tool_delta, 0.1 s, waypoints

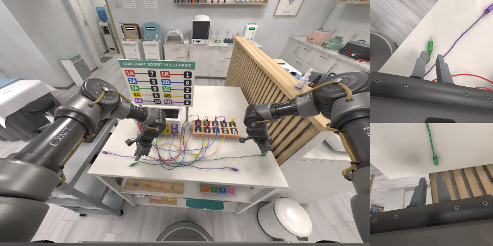R 441 591 381, 54 84 3, -5 0 100, 21. L -271 623 355, -50 84 -22, -40 0 92, 21. Base. Head 0 45. Camera 690, 0 71 71, 100 0 0

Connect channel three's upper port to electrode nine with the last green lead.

R519513521496486495500 L501502501505500492500 B500500500 E501500
